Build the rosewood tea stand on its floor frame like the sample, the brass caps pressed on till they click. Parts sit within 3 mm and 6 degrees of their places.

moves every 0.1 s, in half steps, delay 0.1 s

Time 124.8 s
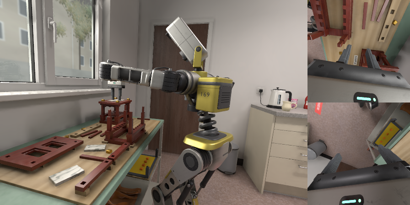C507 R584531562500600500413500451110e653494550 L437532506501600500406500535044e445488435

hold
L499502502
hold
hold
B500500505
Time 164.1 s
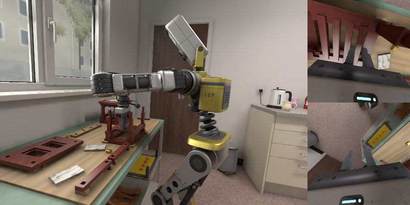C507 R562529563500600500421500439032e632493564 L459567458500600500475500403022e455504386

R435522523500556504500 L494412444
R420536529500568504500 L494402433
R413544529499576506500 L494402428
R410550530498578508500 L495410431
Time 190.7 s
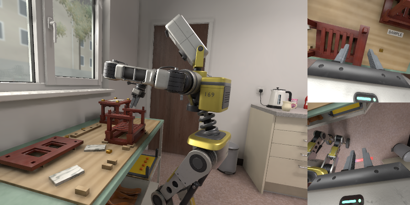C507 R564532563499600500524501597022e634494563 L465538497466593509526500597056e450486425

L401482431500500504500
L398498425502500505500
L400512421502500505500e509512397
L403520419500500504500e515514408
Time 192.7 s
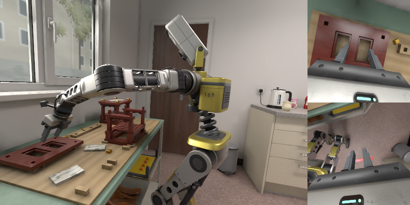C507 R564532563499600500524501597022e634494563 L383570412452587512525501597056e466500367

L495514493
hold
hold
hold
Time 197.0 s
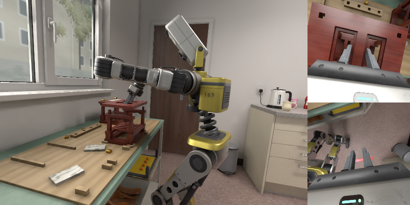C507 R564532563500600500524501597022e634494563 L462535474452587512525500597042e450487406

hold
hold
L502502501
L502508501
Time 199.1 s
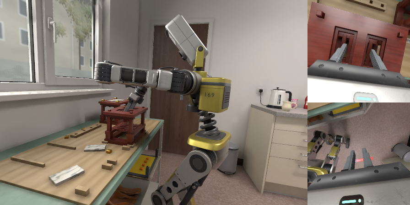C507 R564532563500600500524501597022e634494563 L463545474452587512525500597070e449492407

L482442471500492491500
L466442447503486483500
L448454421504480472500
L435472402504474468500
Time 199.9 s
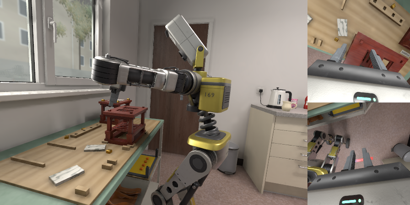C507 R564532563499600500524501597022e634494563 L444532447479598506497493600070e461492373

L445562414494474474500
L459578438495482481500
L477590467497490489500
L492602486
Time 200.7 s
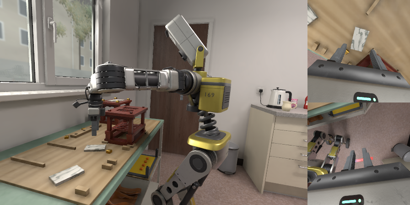C507 R564532563500600500524501597022e634494563 L431568427500600500477500597070e467499366

L499546502
L500528500
hold
hold
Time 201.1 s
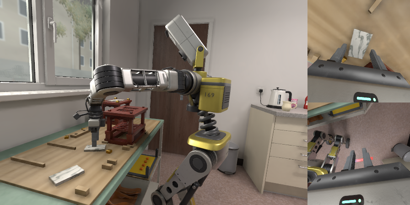C507 R564532563500600500524501597022e634494563 L431579427500600500477500597070e465500368

hold
hold
L499504502500506500500
L499508502500512500500
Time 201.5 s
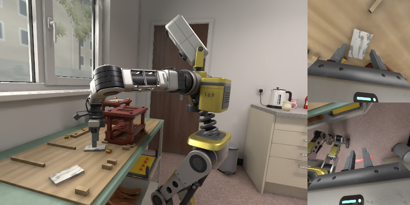C507 R564532563500600500524500597022e634494563 L432579427500600500477500597070e465500368

L500514500
L500520500500504500500
L500520500
L500516500
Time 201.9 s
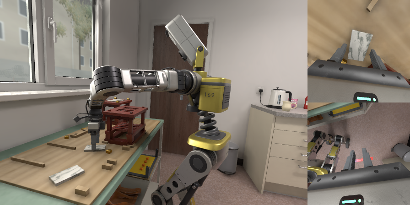C507 R564532563500600500524500597022e634494563 L431583427500600500483500599070e464500369

L501510498
L500508500
L500504500
hold
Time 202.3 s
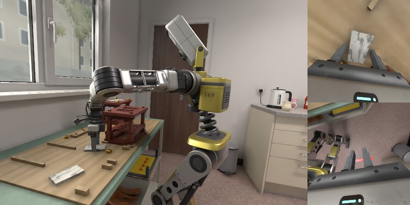C507 R564532563500600500524501597022e634494563 L431585427500600500483500599070e464501369

hold
L500500500500500500460
L500500500500500500460
L500500500500500500460
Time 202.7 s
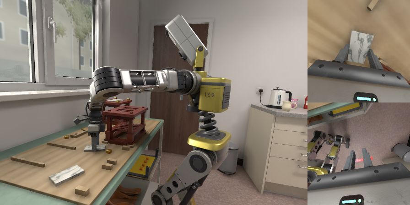C507 R564532563500600500524501597022e634494563 L432585427500600500483500599055e464501369

L500500500500500500490
L500492500500500500490
L500480500500500500490
L499458502
L499436502
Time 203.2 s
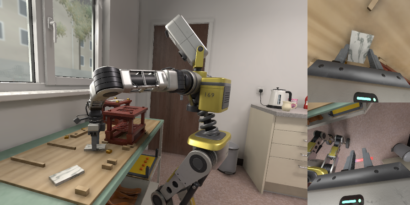C507 R564532563500600500524501597022e634494563 L432583427500600500483500599055e464501369

L500412500
L500394500
L502384501
L505380503
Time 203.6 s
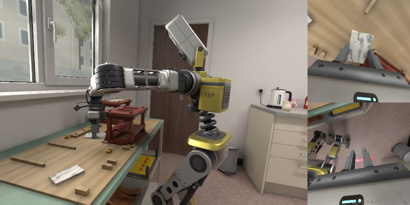C507 R564532563500600500524500597022e634494563 L431566427500600500483500599055e467498365

L519386506500504500500
L542396514500510500500
L564414529498516499500
L581432548499522497500
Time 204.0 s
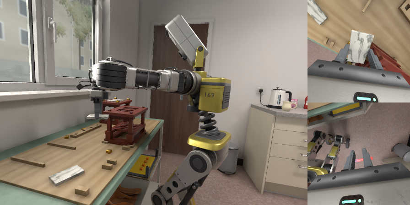C507 R564532563500600500524500597022e634494563 L436542429499600500486499599055e468495364

L584454567501528498500e473478536
L579472585500530500500
L566490596500530500500
L547508600501528498500
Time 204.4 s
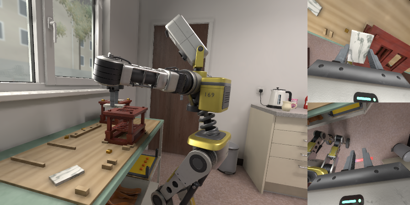C507 R564532563500600500524500597022e634494563 L453531441499600500505500600055e462491372

L527520591501522498500
L514528574501516498500
L506530551500512500500
L502528526
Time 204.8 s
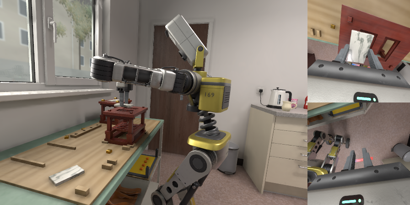C507 R564532563500600500524500597022e634494563 L460534460500600500522500598055e453489389

L501520510
hold
hold
hold
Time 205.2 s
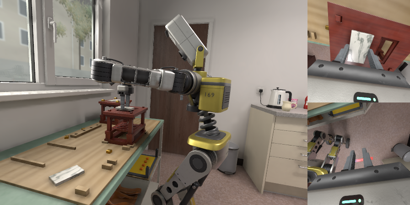C507 R564532563500600500524500597022e634494563 L461538464500600500524500597055e452491393

L501504498
L503510499502502501500
L503512499
L500510500e501496498
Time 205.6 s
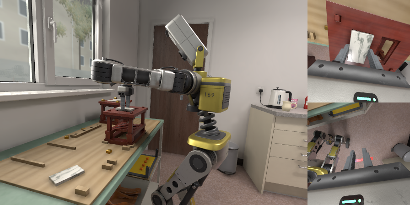C507 R564532563500600500524501597022e634494563 L461540464499600501525500597055e452491392

L498508499
L500506500
L500504500
hold
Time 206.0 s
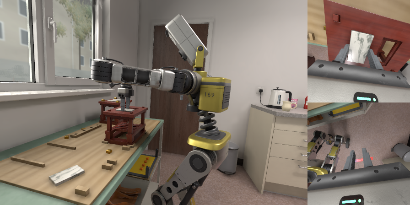C507 R564532563500600500524501597022e634494563 L461542464499600500525500597055e452491392

hold
L500502500500500500515
hold
hold
hold
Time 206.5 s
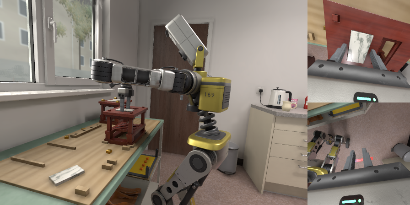C507 R564532563500600500524501597022e634494563 L461542464499600500525500597070e452491392

L499492497
L499478497
L494464485503494499500
L486460463501486498500
L476468432500474500500
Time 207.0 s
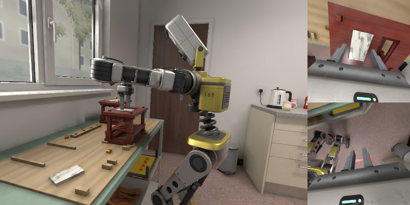C507 R564532563500600500524501597022e634494563 L460538462500600501524499597070e453490391

L467486404500464500500
L460504386500458500500
L457520380498456499500
L457530380498454499500
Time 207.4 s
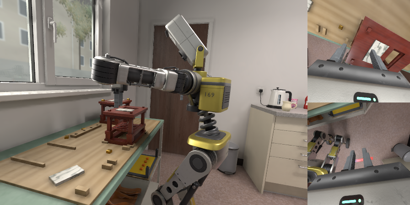C507 R564532563499600500524501597022e634494563 L454534444500600501499499600070e462492373

L459536381500454500500
L461542382500456500500
L460546384498458499500e575516448
L459550385497458501500e565514461
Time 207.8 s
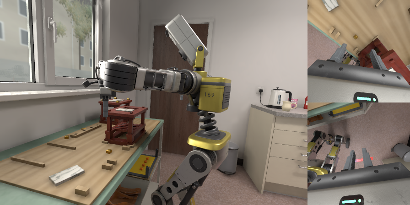C507 R564532563499600500524501597022e634494563 L443543415500600501463499593070e482497352

L459554388499458502500e559512469
L461560389500458500500e548508476
L462566392500458500500
L464572400498462499500
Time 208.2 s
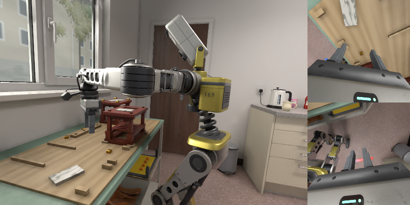C507 R564532563499600500524501597022e634494563 L436553394500600501439499579070e491499347

L470576410497466501500
L477576430499474502500
L485574457499484502500
L490562481
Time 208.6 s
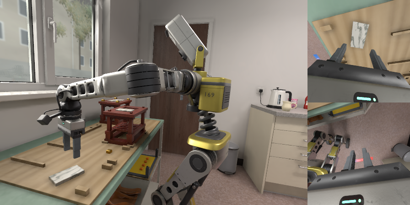C507 R564532563500600500524501597022e634494563 L429569375500600501421500562070e493498346

L496544495500498500500
L500526500
hold
hold
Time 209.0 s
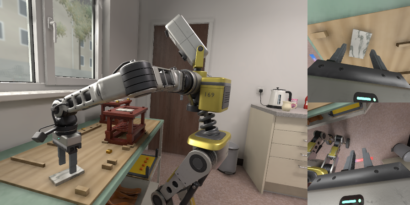C507 R564532563500600500524501597022e634494563 L428579372500600501419500559070e490498347

L499500502
hold
L500508500
L500520500
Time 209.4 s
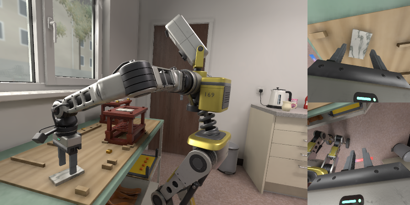C507 R564532563500600500524501597022e634494563 L428580373500600501419500559070e490498348

L500526500499502502500
L500520500e494504503
L500514500e496508503
L499508502
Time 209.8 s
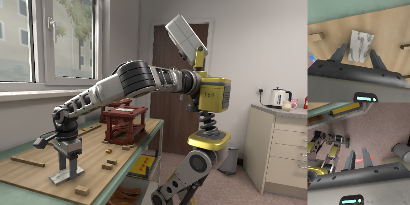C507 R564532563500600500524501597022e634494563 L428584373500600500420500560070e489498348

L500504500
hold
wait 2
L500500500498500499460
L500500500498500499460
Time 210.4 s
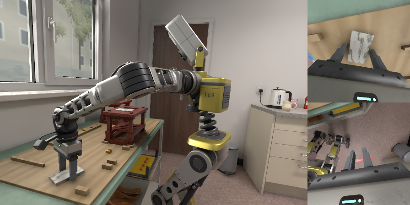C507 R564532563500600500524500597022e634494563 L428585373499600500420499560070e489499348

L499500502500500500460
L500500500500500500490
L500492500500500500490
L500478500500500500490
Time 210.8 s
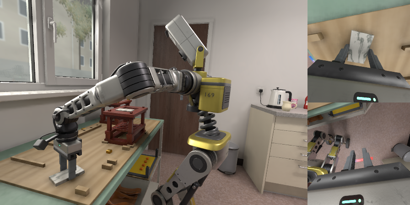C507 R564532563500600500524500597022e634494563 L428585373500600499420500560056e488499348

L501456503502500501500
L502432508502502501500
L507412524500508500500
L515402547500514500500
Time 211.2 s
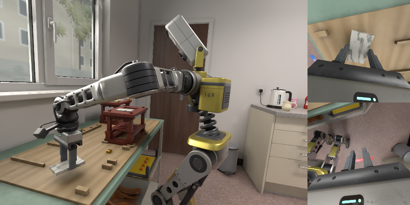C507 R564532563500600500524500597022e634494563 L428574374499600500420499561056e492498347

L523404570500520500500e505504498
L527414586501526498500e488506505
L530424599501530498500e473502512
L535434606499532497500
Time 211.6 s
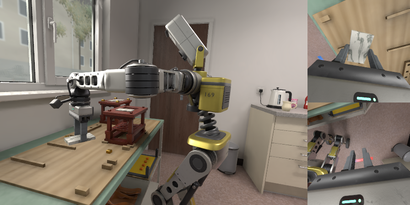C507 R564532563500600500524500597022e634494563 L433555389499600500431499573056e493499346

L534440611500532500500
L536446612500534500500
L537452614501536498500
L538458617501536498500
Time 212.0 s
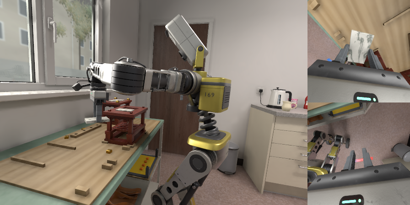C507 R564532563500600500524500597022e634494563 L441542413500600500451500587056e483497352

L538464617500534500500
L539466618500536500500
L539470618501536498500e427474590
L540476621501536498500e433470595
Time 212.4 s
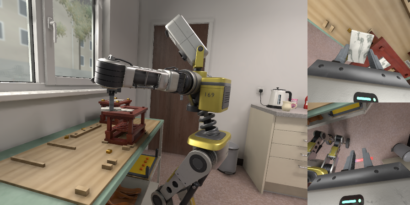C507 R564532563500600500524500597022e634494563 L450534438500600499476501597056e466494366

L538480622502536501500e441470607
L539486623500536500500e448476618
L539494618501536498500e461478616
L538504613501534498500e472488612
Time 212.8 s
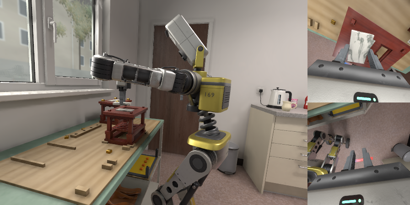C507 R564532563500600500524500597022e634494563 L459531463500600499503501600056e453488390

L531514597502530501500e482498598
L524526575502524501500e491504577
L517532548502514501500
L508530523502506501500
